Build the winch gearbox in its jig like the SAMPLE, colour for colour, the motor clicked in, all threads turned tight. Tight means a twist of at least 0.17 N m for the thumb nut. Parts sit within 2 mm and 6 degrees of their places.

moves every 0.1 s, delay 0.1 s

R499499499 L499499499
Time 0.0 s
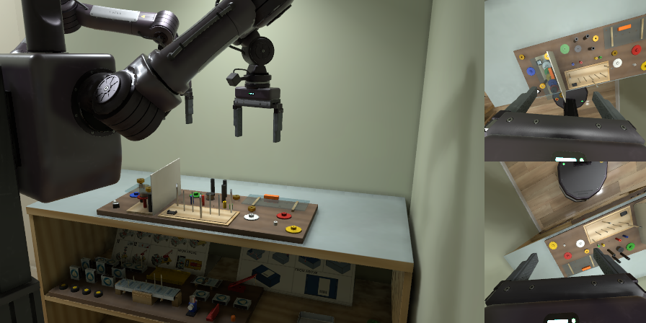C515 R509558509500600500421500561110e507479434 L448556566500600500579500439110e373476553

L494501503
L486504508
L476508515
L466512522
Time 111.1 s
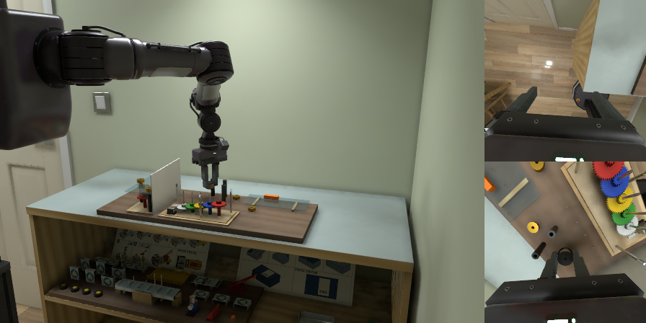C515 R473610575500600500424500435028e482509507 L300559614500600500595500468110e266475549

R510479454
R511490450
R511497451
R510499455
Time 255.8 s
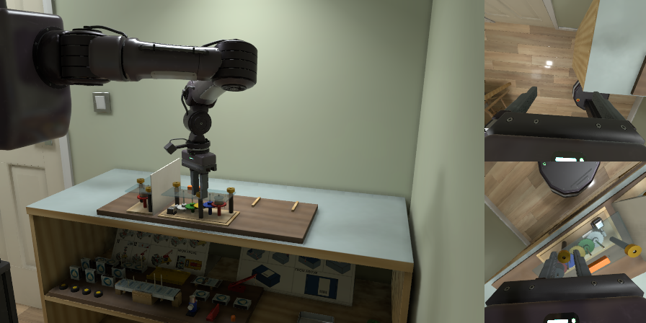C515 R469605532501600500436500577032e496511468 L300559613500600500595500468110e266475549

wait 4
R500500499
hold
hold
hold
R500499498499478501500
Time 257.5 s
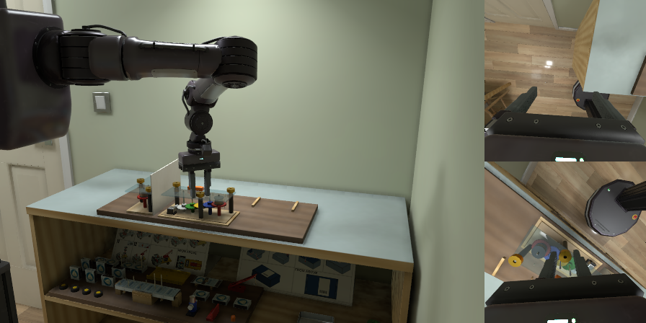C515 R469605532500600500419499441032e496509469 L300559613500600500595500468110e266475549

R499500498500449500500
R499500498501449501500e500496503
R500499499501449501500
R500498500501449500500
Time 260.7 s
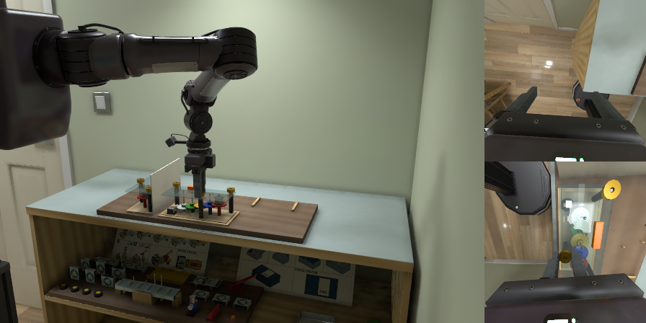C515 R469605532500600499540501591023e495504471 L300559613500600500595500468110e266475549

R500500499500551500500
R500500499500551500500
R500500498500551500500
R500500498500551500500e500500503 Le503500502
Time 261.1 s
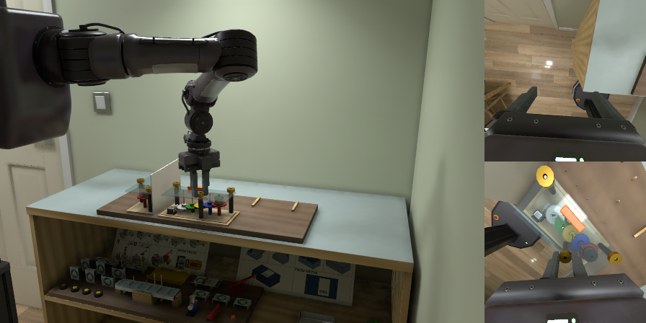C515 R469605532499600500589501546023e496506470 L300559613500600500595500468110e266475549

R499500498499551500500
R499500498499551500500
R499500498500551500500
R499500499500551500500
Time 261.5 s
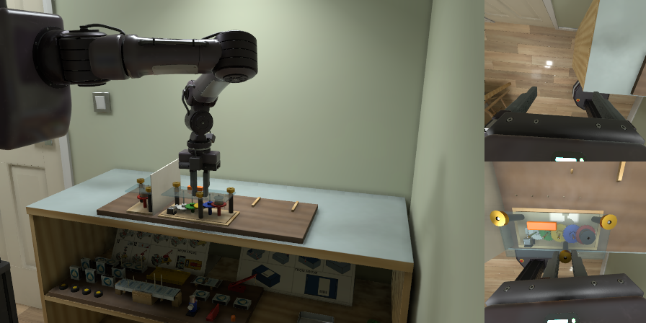C515 R469605532499600500592501460023e496507469 L301559613500600500595500468110e266475549

R499500499499551500500
R499500499499551500500e500500505
R499500499500551500500
R498500499500551500500
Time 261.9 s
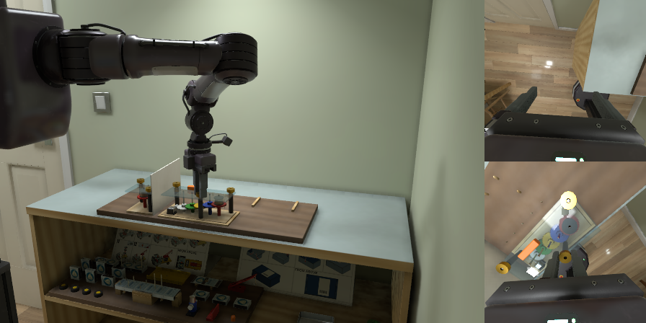C515 R469605532499600500546500411023e496507469 L301559613500600500595500468110e266475549

R498500499499551500500
R498500499499551500500
R498500500500551500500e500500505
R498500500500551500500
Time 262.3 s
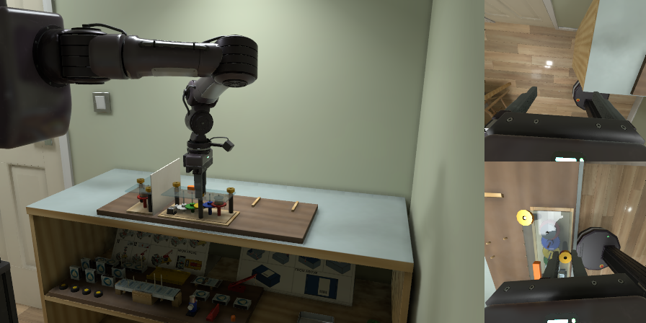C515 R469605532500600500461499408023e496508469 L301559613500600500595500468110e266475549

R498500500500551500500
R498500500500551500500
R499500501500551500500
R499500501500551500500
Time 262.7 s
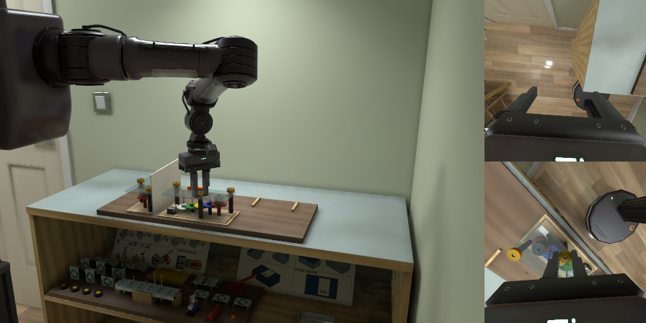C515 R469605532500600500412500453023e496509468 L301559613500600500595500468110e266475549

R499500501500551500500e500500504
R499500501500551500500
R499500501500551500500
R500500501500551500500
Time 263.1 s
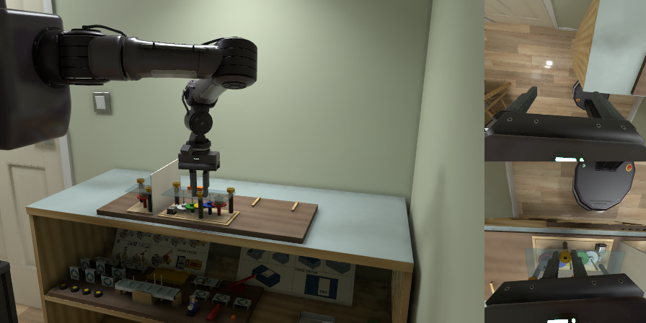C515 R469605532499600499408500538023e496510469 L300559613500600500595500468110e266475549

R500500501500548500509
R500500501501531500500
R500500501501512500500
hold
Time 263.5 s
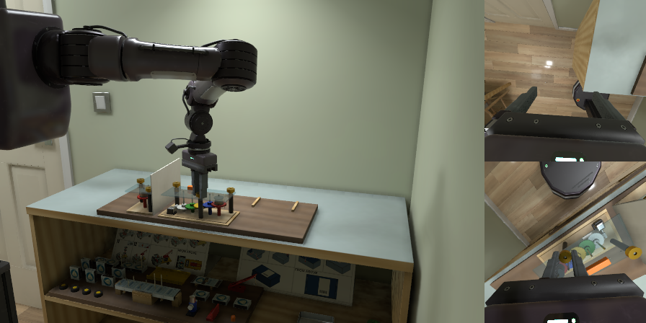C515 R469605532499600500436500577032e496511468 L300559613500600500595500468110e266475549

hold
hold
hold
hold
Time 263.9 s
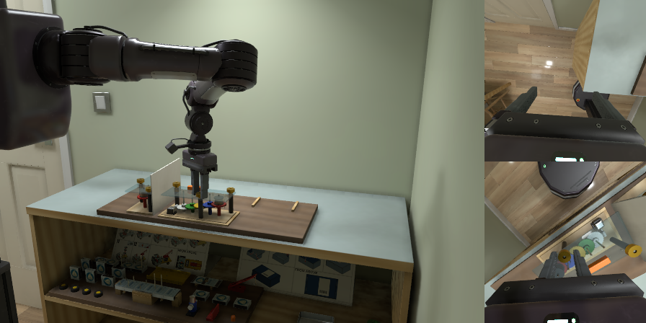C515 R469605532499600500436500577032e496511468 L300559613500600500595500468110e266475549

hold
R500499499500478499500e500496506
R500499499500457499500
R500499499500450499500
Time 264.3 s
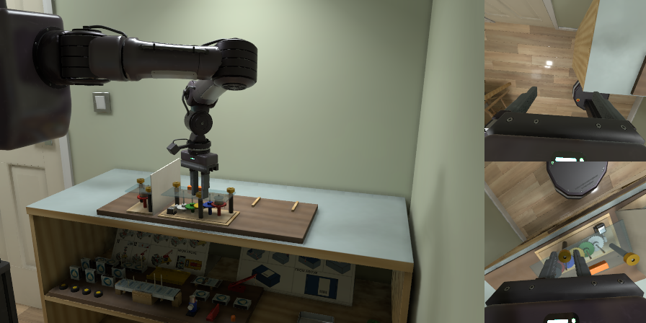C515 R469605532500600500415500552032e496510469 L300559613500600500595500468110e266475549

R500500498500449500500
R500500498500448500500
R500499499500449500500e500497504
R499499499500449500500
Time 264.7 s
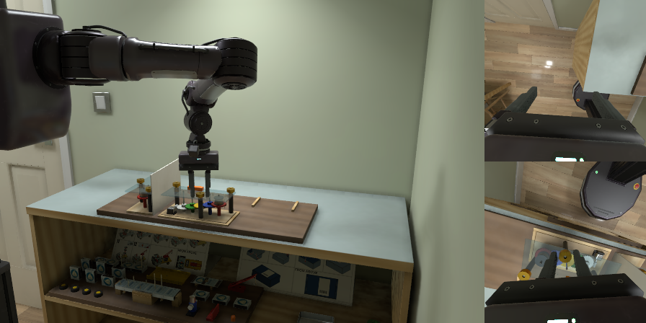C515 R469605532500600500403500477032e496509469 L300559613500600500595500468110e266475549

R500499499500449500500
R500500499500449500500
R500499499500449500500e500497504
R500499499500448500500
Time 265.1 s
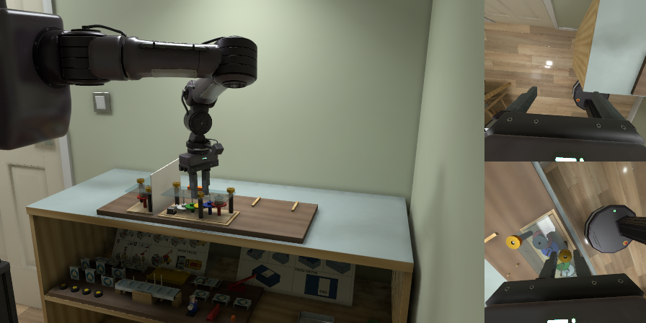C515 R469605532500600500448500415032e496509469 L300559613500600500595500468110e266475549

R500499499500448500500
R499500498500449500500
R499500498500449500500e500497504
R500500499500449500500
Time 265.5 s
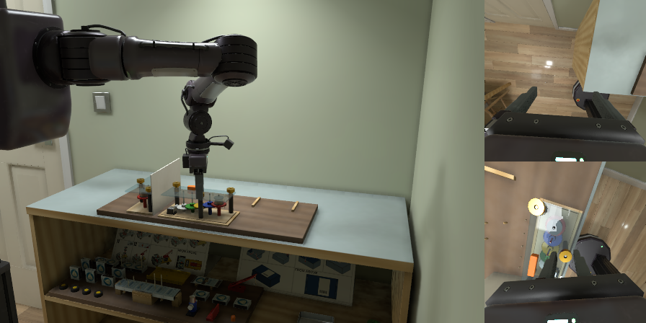C515 R469605532500600500514500401032e496508469 L300559613500600500595500468110e266475549

R500499500500449500500
R500499499500449500500
R500499499500449500500e501497503
R500499498500449500500
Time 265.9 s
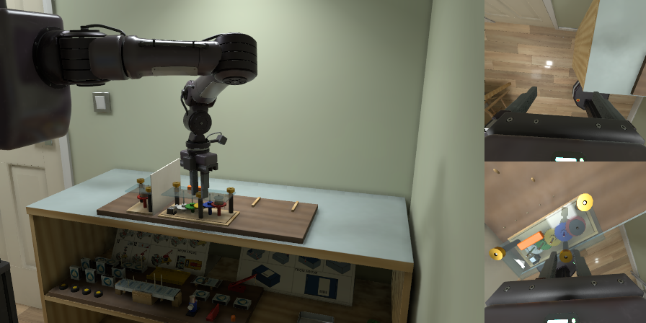C515 R469605532501600500580499440032e496507470 L300559613500600500595500468110e266475549

R500499499500449501500
R500499499500449501500e499497504
R500499499500449500500
R500499499500449500500
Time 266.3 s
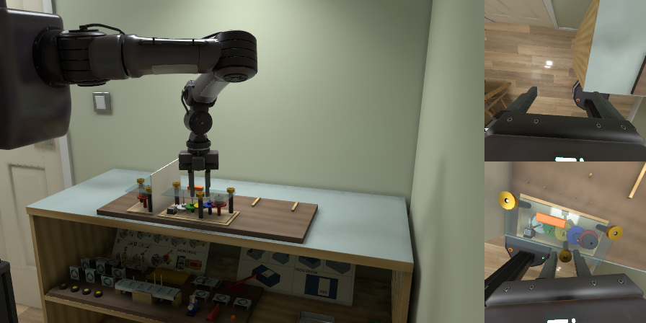C515 R469605532500600500599500514032e496506470 L300559613500600500595500468110e266475549

R499500498500449500500
R500500499500449500500e499495505
R500499499500448500500
R500499499500448500500
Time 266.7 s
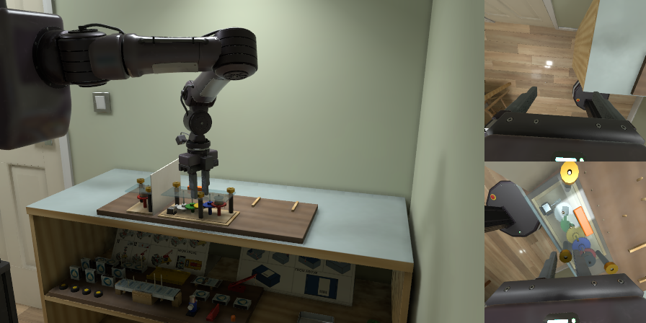C515 R469605532501600500560500580032e495505470 L300559613500600500595500468110e266475549

R499500498500452500500
R500499499500471500500
R500499499500490500500
hold
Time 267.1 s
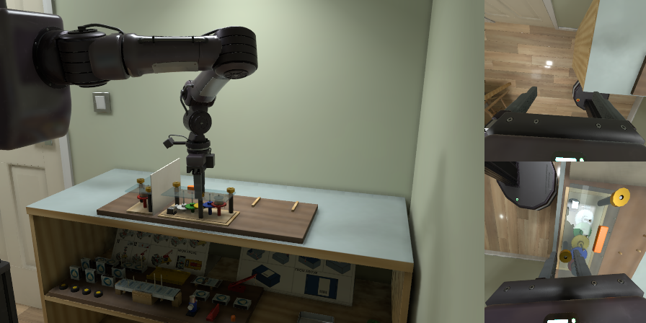C515 R469605532501600500509500600032e495504470 L300559613500600500595500468110e266475549

R500500499500500500487
hold
hold
hold
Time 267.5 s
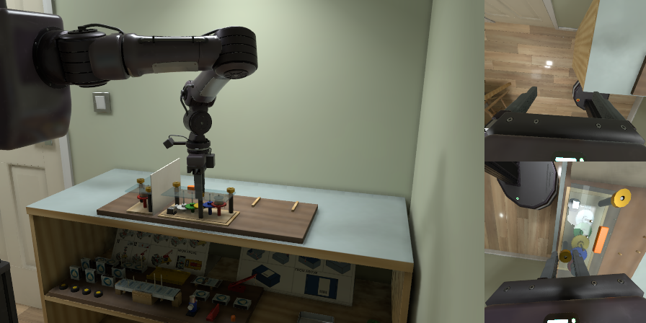C515 R469605532501600500508500600023e495504471 L300559613500600500595500468110e266475549

R499499499500504500500
R499499499500522500500
R500499499500541500500e500500501
R500499499500550500500
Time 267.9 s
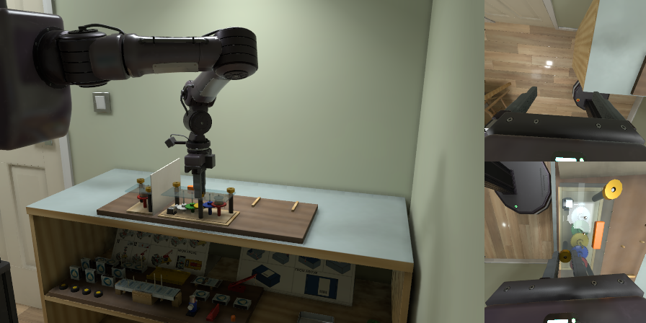C515 R469605532501600500531500595023e495505471 L301559613500600500595500468110e266475549

R499499499500551500500
R499499499501551500500
R499499499501551500500e499500501
R499499499500551500500
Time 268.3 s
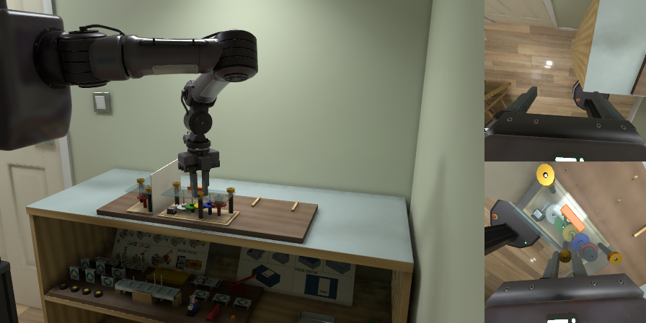C515 R469605532500600500593500537023e496506470 L301559613500600500595500468110e266475549

R499499499500551500500
R499499499500550500500
R499499499500550500500
R499499499500551499500e500501504
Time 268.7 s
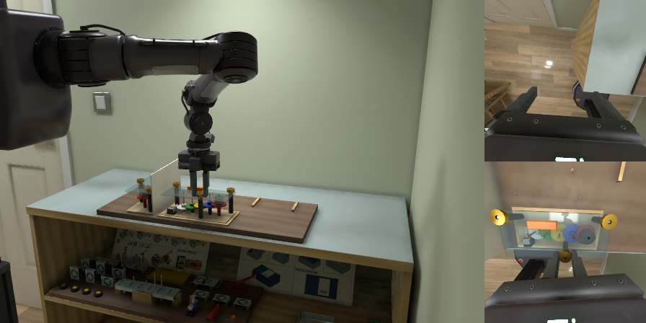C515 R469605532500600500592500462023e496507469 L301559613500600500595500468110e266475549

R499499499500551499500
R499499499500551500500
R499499499500551500500
R499499499500551500500e500500504
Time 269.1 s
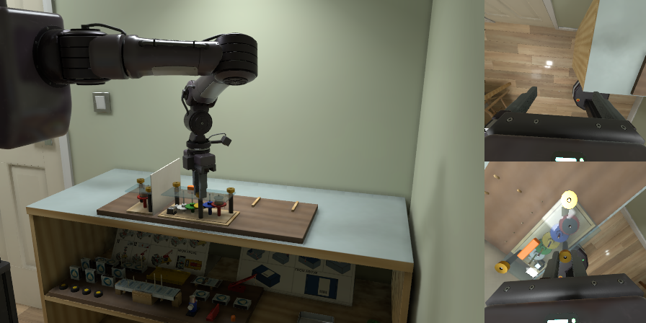C515 R469605532500600500547500412023e496508469 L301559613500600500595500468110e266475549

R499499499500551500500
R499499499500551500500
R499499499500551500500
R499499499500551500500
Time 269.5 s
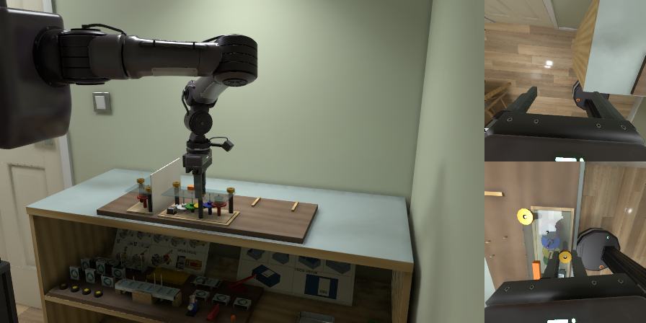C515 R469605532500600500471500404023e496508469 L301559613500600500595500468110e266475549

R499500499500551500500e500500504
R499500499500551499500
R499500499500551499500
R499500499500551500500
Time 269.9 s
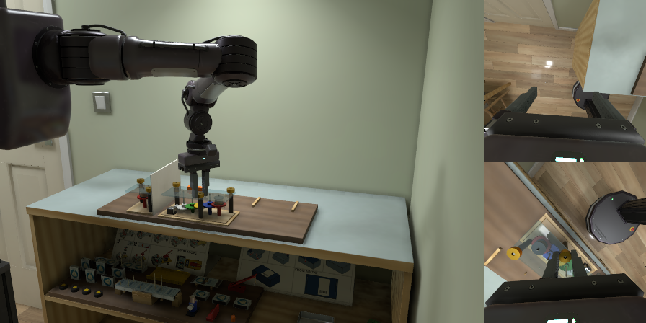C515 R469605532501600500412500452023e496509469 L300559613500600500595500468110e266475549

R499500499500549500500
R499500499501540500500
R499500499501531500500
R499499499500527500500e500498505
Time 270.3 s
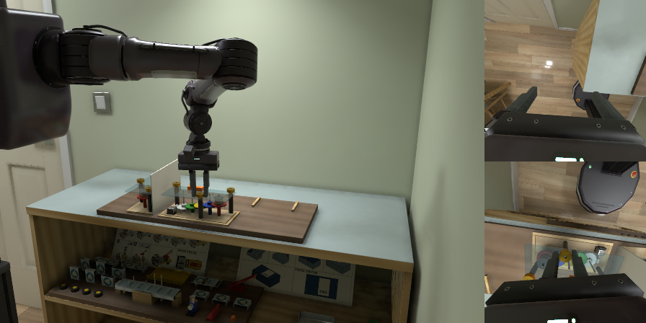C515 R469605532501600500402501520025e496510468 L300559613500600500595500468110e266475549

R499499499500525500500
R499499499500525500500
R499499498500525500500
R499499499500525500500
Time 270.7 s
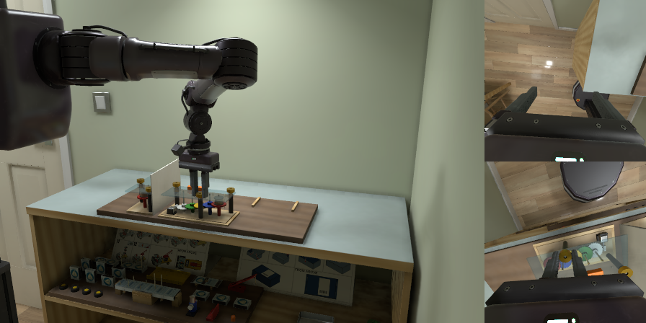C515 R469605532501600500414501552024e496510469 L301559613500600500595500468110e266475549

R499499499500523500500
R500499500501514500500
R500500500501505500510
R500500500500502500508
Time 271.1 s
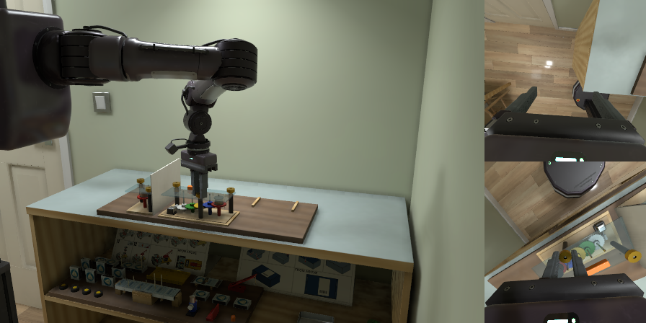C515 R469605532501600500431501572024e496510468 L300559613500600500595500468110e266475549

hold
hold
hold
hold
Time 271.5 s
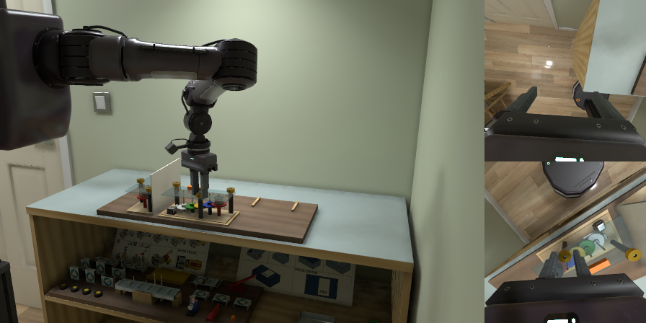C515 R469605532501600499431501573032e496511469 L300559613500600500595500468110e266475549

hold
hold
hold
hold
R500490499
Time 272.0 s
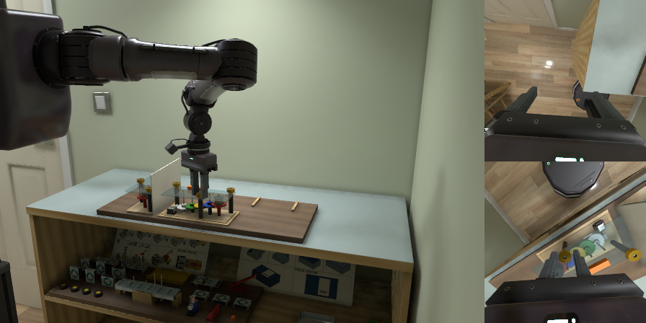C515 R469605532501600499431501573032e496511469 L300559613500600500595500468110e266475549

R500480498501499501500
R500468497
R501460495500498500500
R504466493500495500500
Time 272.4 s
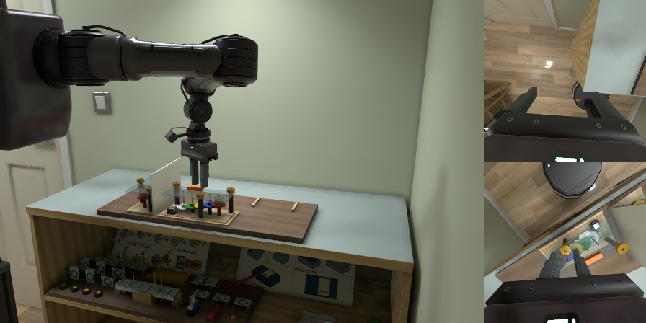C515 R469595531500600501431499572032e496509465 L301559613500600500595500468110e266475549

R506477491500493500500e500489491 Le502500502
R506482490499492500500e499484492
R506482489499492500500e499483491
R507483488500492500518e497484490
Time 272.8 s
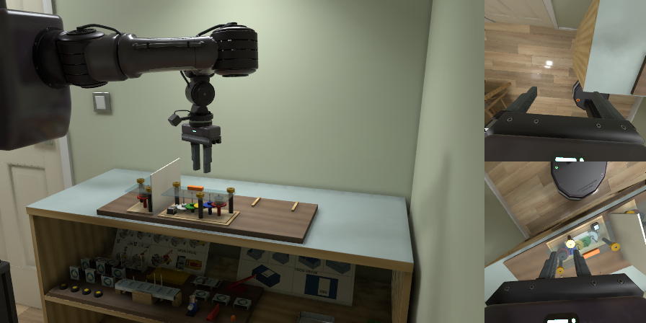C515 R472584528500600500423500564032e496504460 L300559613500600500595500468110e266475549

R507487487500491500500e498488487
R507490486500490500500e497490488
R507493488500491500500e497492491
R505495493500494500500e498493496
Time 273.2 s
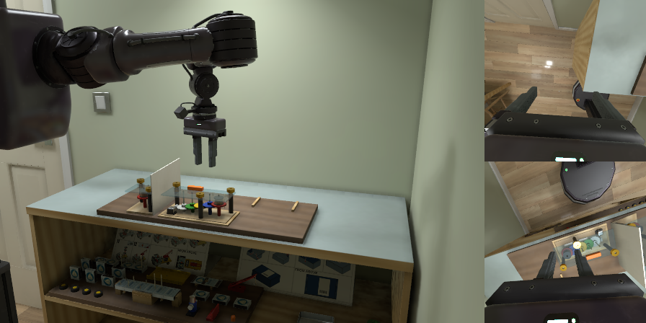C515 R475579522499600500415499553044e495499453 L300559613500600500595500468110e266475549

hold
hold
hold
hold
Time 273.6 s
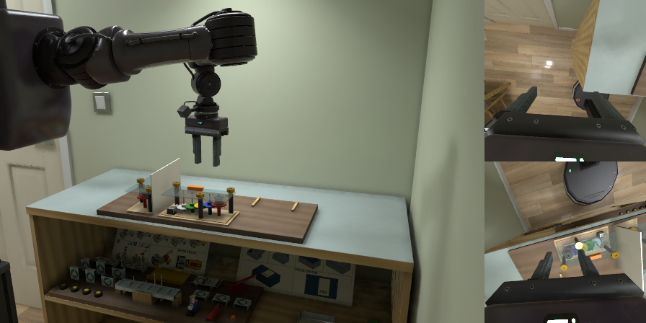C515 R476578521499600500413500549050e494498452 L301559613500600500595500468110e266475549

hold
R498498500500495500484
R497497503500488499500
R495497506500480499500e501494513
R493498509500473500500
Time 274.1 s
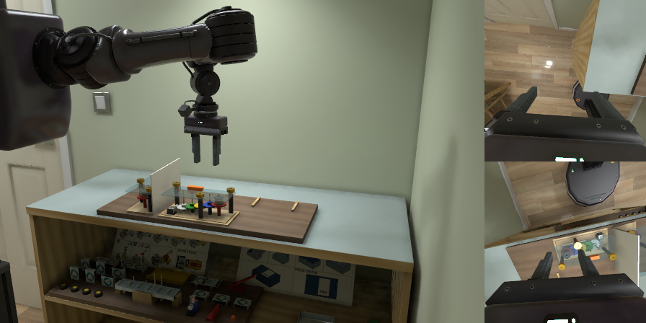C515 R475578523500600500407500538044e494496454 L301559613500600500595500468110e266475549

R492499510500469500500
R492500511501467500500
R492507510501467500500
R493517510500468500500
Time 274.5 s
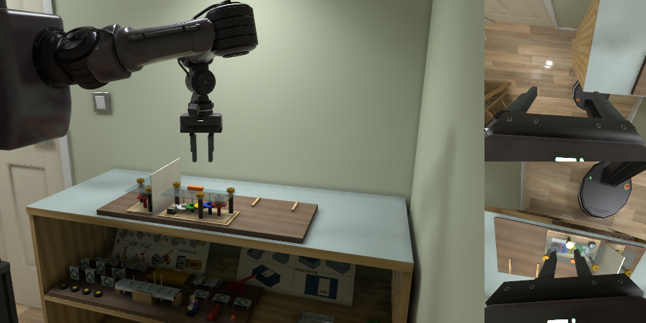C515 R471578528500600500400500491034e494493461 L300559613500600500595500468110e266475549

R494531509500473500500e501503523
R496542507500480500500e503516521
R498542503500489500500e503520516
R499535500501496500500e502518509
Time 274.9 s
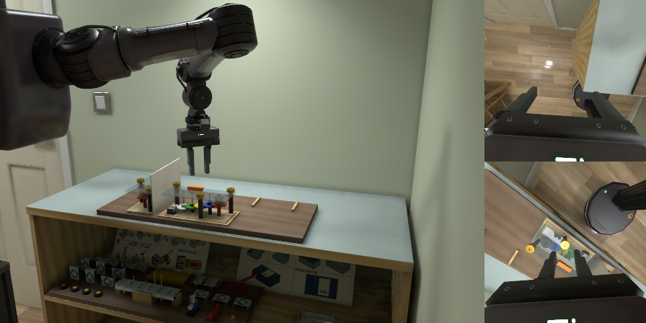C515 R469591532500600499410500457034e495495468 L300559613500600500595500468110e266475549

R500524498501499500500e501513505
R500515498e501508504
R499510499e501506503
R500510498e500506504
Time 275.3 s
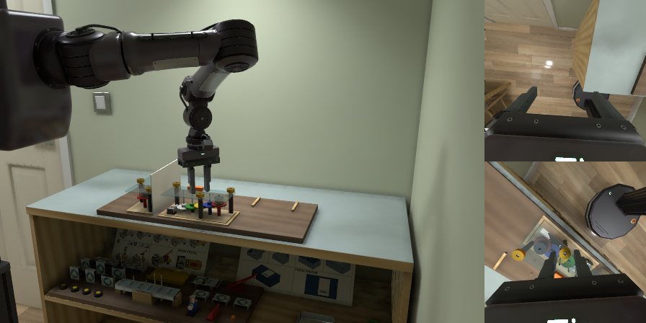C515 R469603532500600500411500454034e495502471 L301559613500600500595500468110e266475549

R500506499
hold
hold
hold
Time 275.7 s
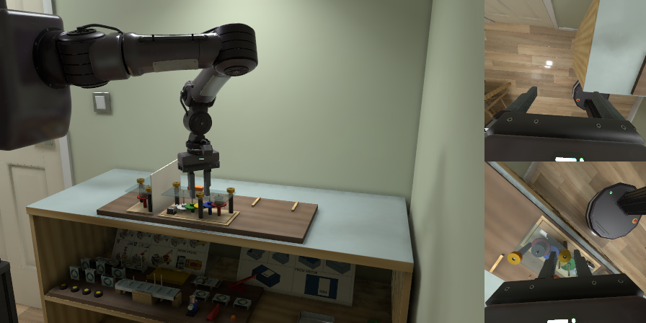C515 R469605532500600500411500454034e495503471 L300559613500600500595500468110e266475549

R500499498500500500483
R500500498
R500500499500504501500e501506498
R500500499500509501500
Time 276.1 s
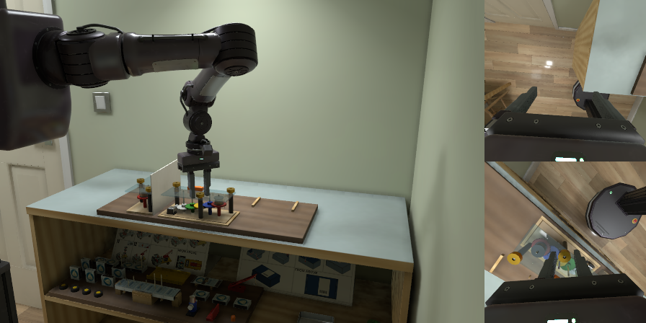C515 R469605532500600500410500456034e495504470 L300559613500600500595500468110e266475549

R500500498500512500500
R499499499500511500500
R499499498500508500500
R499499498500505500500
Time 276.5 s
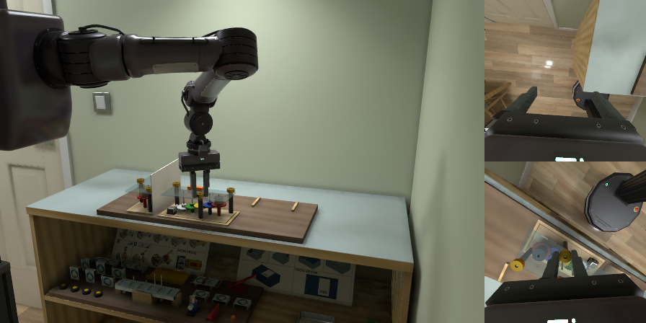C515 R469605532500600500405500469024e496505470 L301559613500600500595500468110e266475549

R499499498500504500500
R499499498500504500500
R499499499500504500500
R499499499500504500500
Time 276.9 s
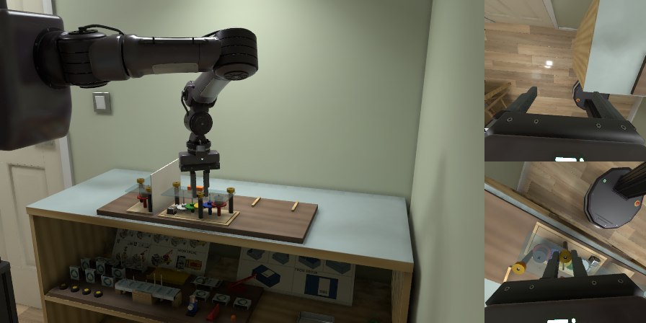C515 R469605532500600500403500476023e496505470 L301559613500600500595500468110e266475549

R499499499500503500500
R499499499500503500500
R499499499500504500500
R499499499500499500500
